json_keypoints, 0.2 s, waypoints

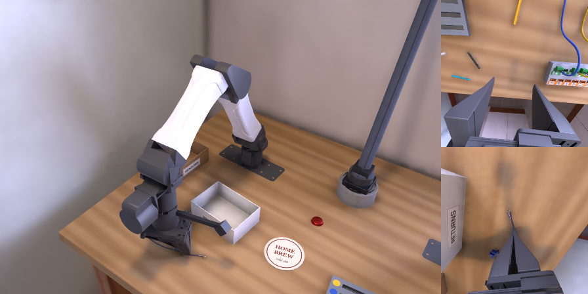R 428 -222 12, 1 2 -100, 88 47 2, 0. L 398 294 110, -2 3 -100, 0 100 3, 75. Camera 823 177 737, -63 -49 -61, -62 78 1
{"right": {"points": [426.6, -224.7, 132.0, 419.1, -226.9, 11.8, 436.8, -217.6, 12.2]}, "left": {"points": [400.4, 290.6, 230.2, 398.1, 341.9, 111.7, 397.8, 246.9, 108.8]}}

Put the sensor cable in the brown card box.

{"right": {"points": [435.4, -224.4, 160.1, 427.9, -226.8, 40.0, 445.6, -217.5, 40.4]}}
